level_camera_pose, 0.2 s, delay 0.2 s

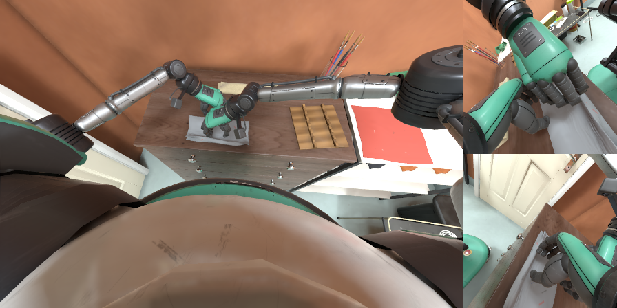R -55 517 293, 1 100 0, -100 1 9, 40, tips 15 20 124, 21 74 126, 4 74 125, -12 75 122, -28 77 110. L -66 520 380, 0 100 0, -100 0 6, 40, tips 15 -19 124, 21 -74 125, 4 -74 125, -13 -75 122, -28 -77 109. Base. Head 9 66. Camera 721, 0 92 38, 100 0 0
R486629323501600500400501509040t500500500i500500500m500500500r500500500l500500500 L483630345500600500400500506040t500500500i500500500m500500500r500500500l500500500 B500500500 E500500

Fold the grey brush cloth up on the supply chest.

R484630324501600500400501508039l500499500 L485630345500600499400500507040 E499500
